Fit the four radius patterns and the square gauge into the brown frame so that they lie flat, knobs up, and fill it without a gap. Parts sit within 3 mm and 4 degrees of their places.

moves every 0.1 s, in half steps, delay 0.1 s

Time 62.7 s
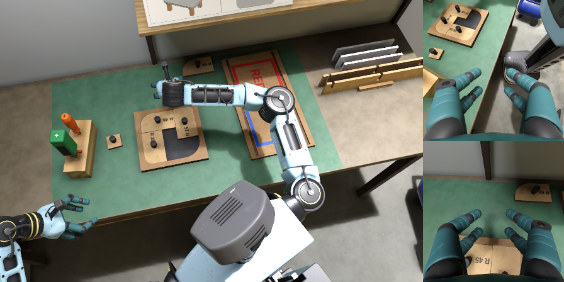C565 R464742423483573566597501523040t519472631i519528631m481528631r481472631e549711379 L413727300555576534552501414040t519528631i519472631m481472631r481528631e405718216

R569514614504540499500e496506501
R569516614506540499500e490504497
R567518614506540499500
R565518611506538499500
R559516597504534499500
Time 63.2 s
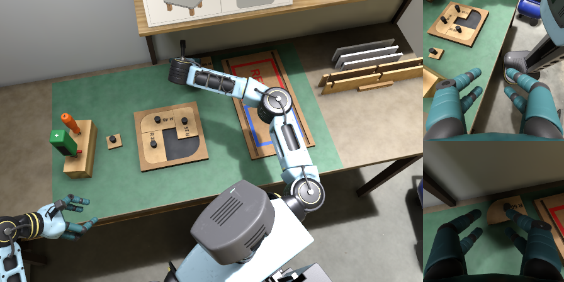C565 R478745448504572569600500494040t519472631i519528631m481528631r481472631e546712378 L413727300555576534552501414040t519528631i519472631m481472631r481528631e405718216

R551512580504528499500
R538508558504520499500
R523506537504514499500
R512504519
hold
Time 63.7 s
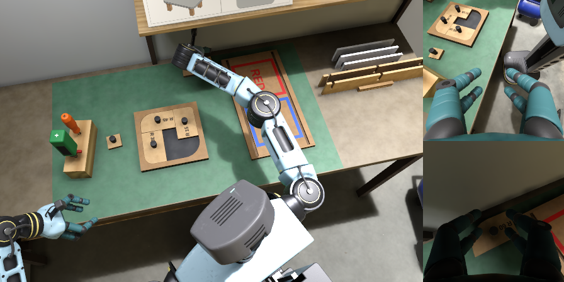C565 R486747461515571569598500478040t519472631i519528631m481528631r481472631e538714376 L413727300555576534552501414040t519528631i519472631m481472631r481528631e405718216

R504500501
hold
hold
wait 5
R502516498t500503499i500496499m500497499r500503499
R501534496t500507499i500490498m500490498r500510498
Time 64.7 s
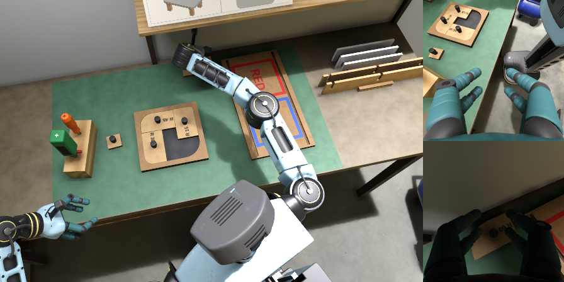C565 R486748461515570569598500478039t519473631i519528631m481528631r481472631e538715376 L413727300555576534552501414040t519528631i519472631m481472631r481528631e405718216

R501546496t500505500i500495500m500495500r500505500
R504548498t500504500i500496500m500496500r500504500
R504536498t500504501i500497501m500497501r500503501
R504524498t500505500i500496500r500504500
R502510498t500505500i500496500m500496500
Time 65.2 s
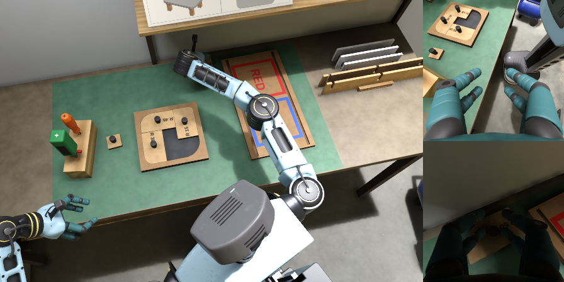C565 R486757461515570569598500478023t519481631i519520631m481520631r481480631e539719377 L413727300555576534552500414040t519528631i519472631m481472631r481528631e405718216

Rt500505500i500495500m500495500r500504500
Rt500505500m500495500r500504500
Rt500505500i500496500r500504500
Rt500505500i500495500m500501500r500499500
Rt500505500r500499500
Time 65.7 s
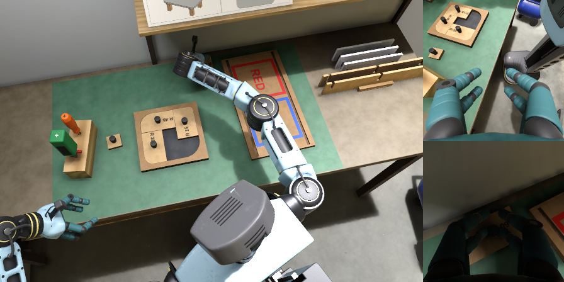C565 R486757461515571569598500478010t519488631i519514631m481518631r481482631e539719377 L413727300555576534552501414040t519528631i519472631m481472631r481528631e405718216

Rt500505500i500496500
Rt500505500i500495500
Rt500505500
Ri500495500
Ri500495500
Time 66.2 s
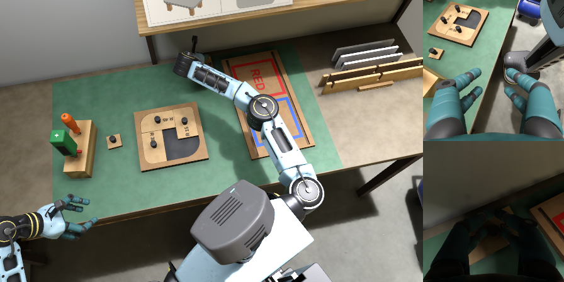C565 R486757461515571569598500478000t519495632i519509631m481519631r481482631e539719377 L413727300555576534552501414040t519528631i519472631m481472631r481528631e405718216

Rt500502499i500498499m500497499r500503499
Rt500505498i500495497m500494498r500506498
Rt500501499i500496499m500495500r500505500
Rt500502499i500496499m500498500r500502500
Rt500504499i500494498m500496499r500504499
R504500499t500504498
Rt500504498
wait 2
R504496499
R504492499
R502482500
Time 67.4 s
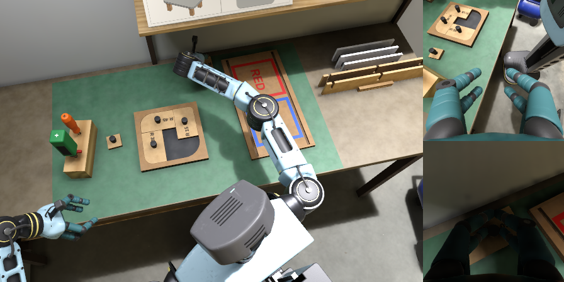C565 R486757461515571569598500478000t519495631i519508631m481517631r481483631e539719377 L413727300555576534552500414040t519528631i519472631m481472631r481528631e405718216

R502472498t500503499i500495498
R502466498
R502466498
R504476498t500503498
Ri500496497e494488499
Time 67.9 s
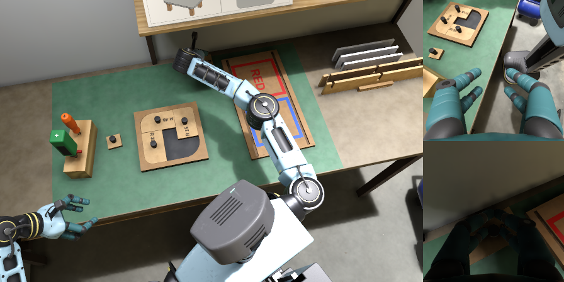C565 R486752461515571569598500478000t519495631i519508631m481517631r481483631e539717377 L413727300555576534552501414040t519528631i519472631m481472631r481528631e405718216

hold
Ri500496498
Rt500502499
hold
hold
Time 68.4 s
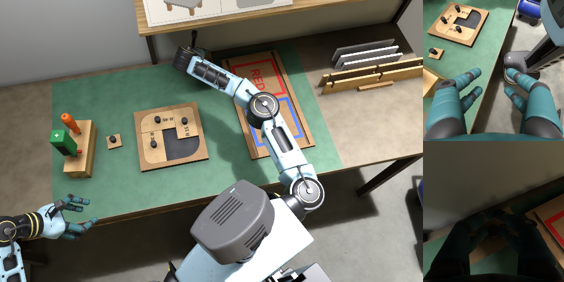C565 R486751461515571569598500478000t519495631i519508631m481517631r481483631e539715377 L413727300555576534552500414040t519528631i519472631m481472631r481528631e405718216

R501492494500494500500
R500484486500488500500i500496498
R499480474498474500500
R499482462498464500500
R498486456498456500500
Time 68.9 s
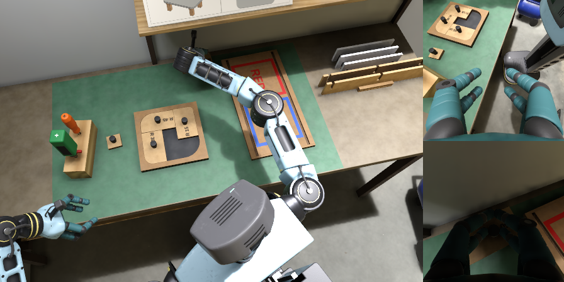C565 R485749458509571570599500488000t519495631i519508630m481517631r481483631e547714379 L413727300556576534552500414040t519528631i519472631m481472631r481528631e405718216

R496488452498454502500
R496490452498452502500t500502499
R494490450496452501500i500497499
R494490452496450501500e561500502
R494490450496452501500e556498499
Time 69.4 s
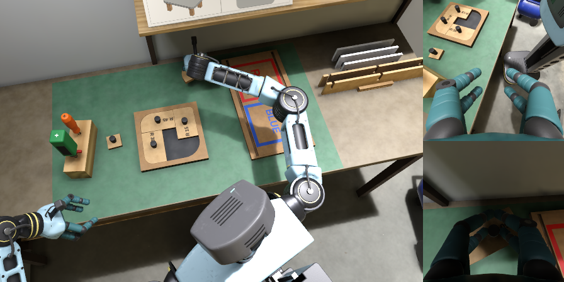C565 R483747448484571568597500522000t519495631i519508630m481517631r481483631e564715381 L413727300556576534551500414040t519528631i519472631m481472631r481528631e405718216

R496490452498452500500e554498497
R496490450498452500500
R494490452498450500500
R494490450498450500500
R494492452498452500500
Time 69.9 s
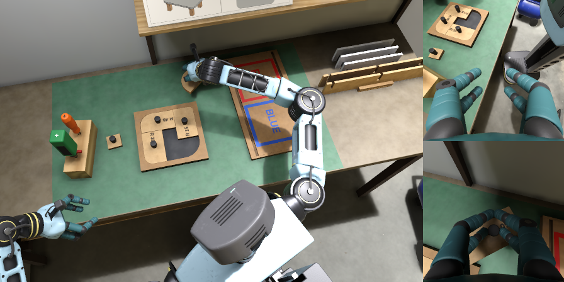C565 R481745437462572558583500555000t519495631i519508631m481517631r481483631e575715380 L413727300555576534551500414040t519528631i519472631m481472631r481528631e405718216

R494492450498452500500
R494492450498452500500
R494492450498450498500
R494492452498450498500
R494492450498450498500
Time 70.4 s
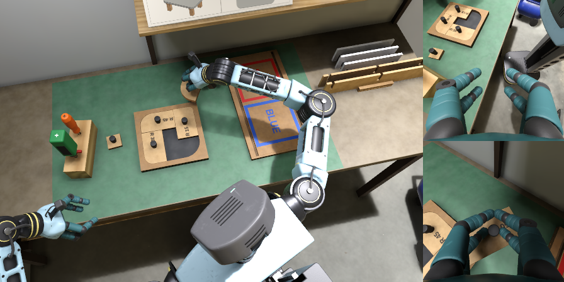C565 R479744426445573540558500581000t519495631i519508631m481517631r481483631e581717379 L413727300555576534552500414040t519528631i519472631m481472631r481528631e405718216

R494492450498452500500
R494492450498452500500
R494492450498450500500e500500500
R494492450498450500500
R494490450498450500500
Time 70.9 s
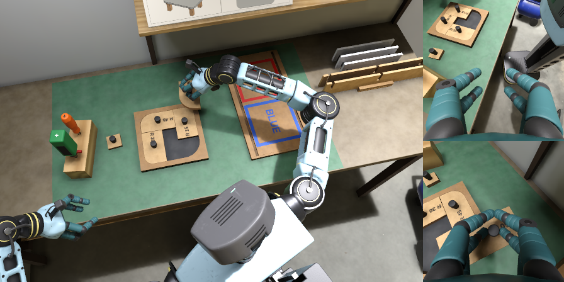C565 R477742415435574517526500597000t519495631i519508631m481517631r481483631e583717379 L413727300555576534551500414040t519528631i519472631m481472631r481528631e405718216

R496492450498452498500
R496492450498452498500
R494494450500452498500
R493494448500450500500
R493494448500452500500
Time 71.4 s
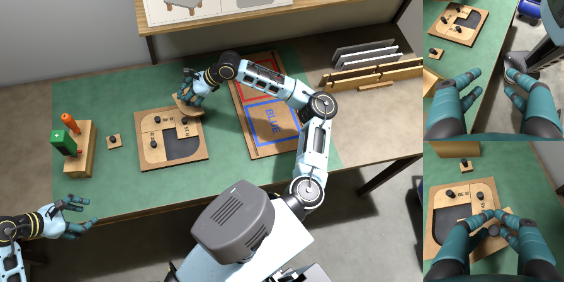C565 R476741404434575493490501599000t519495631i519508631m481517631r481483631e580719379 L413727300555576534552501414040t519528631i519472631m481472631r481528631e405718216

R496494450498452500500
R496494450498452498500
R496496450500452498500
R495496448500452498500e464496505
R495496448500452498500
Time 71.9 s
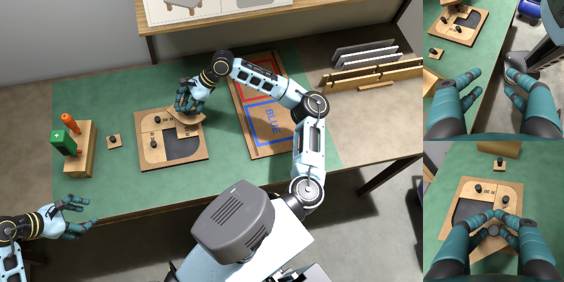C565 R474740392442575470455501589000t519495631i519508631m481517631r481483631e574720381 L413727300555576534552500414040t519528631i519472631m481472631r481528631e404718216

R496496450500452498500
R496496450500452498500
R496498450502452500500
R498500450502452500500
R498500450500452500500
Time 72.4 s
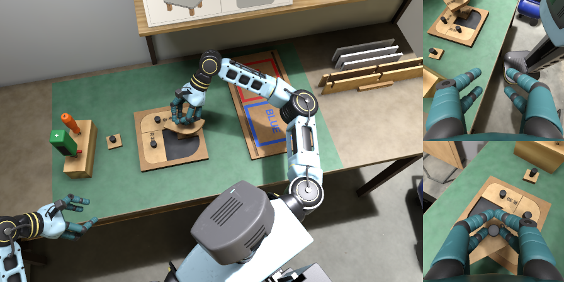C565 R473740381457576451426502568000t519495631i519508631m481517631r481483631e565719381 L413727300555576534552501414040t519528631i519472631m481472631r481528631e404719217

R498502450500452498500
R496506450500452498500
R496512450502454498500
R498518454502456500500e457500495
R499532460502462500500
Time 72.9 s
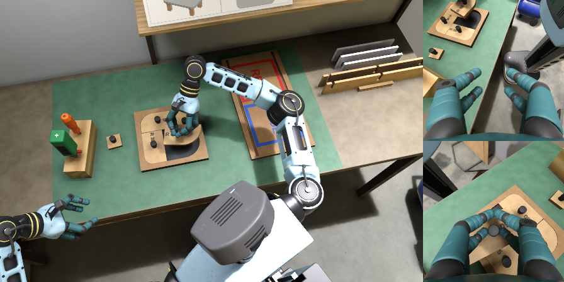C565 R473742370478577440407502537000t519495631i519508631m481517631r481483631e555720381 L413727300555576534552500414040t519528631i519472631m481472631r481528631e404719217

R500544470500472500500
R502546482500484500500
R503536492500492500500
R504520498
hold
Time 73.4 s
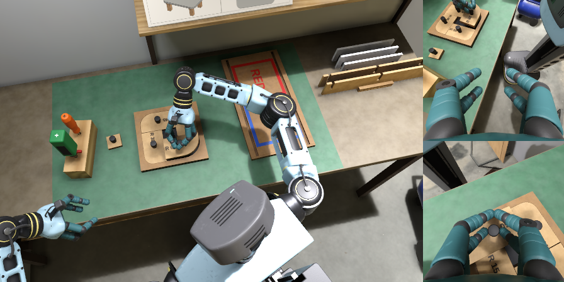C565 R473750365488577437402502522000t519495631i519508631m481517631r481483631e552723380 L413727300555576534552500414040t519528631i519472631m481472631r481528631e404718216

hold
R502500500
hold
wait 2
R505498505500500502500
R507498509499498504500
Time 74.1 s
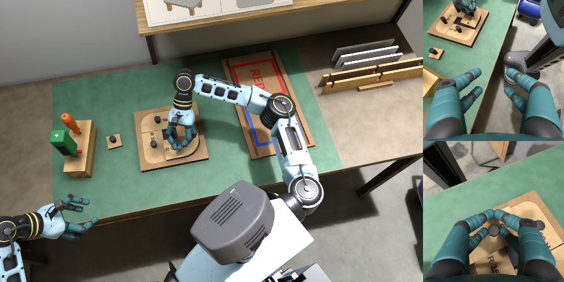C565 R473751365488577437402502521000t519495631i519508631m481517631r481483631e552723380 L413727300555576534552500414040t519528631i519472631m481472631r481528631e404718216

R509500509
R507502505
R504508501
R502512500
R502512498
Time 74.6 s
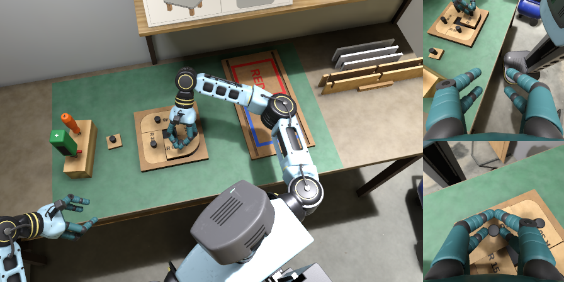C565 R473752367487576437402501520000t519495631i519508631m481517631r481483631e553724380 L413727300555576534552501414040t519528631i519472631m481472631r481528631e404718216

R500508498
R499502496
R499500494
R499500496498500500500
R502502498496500502500
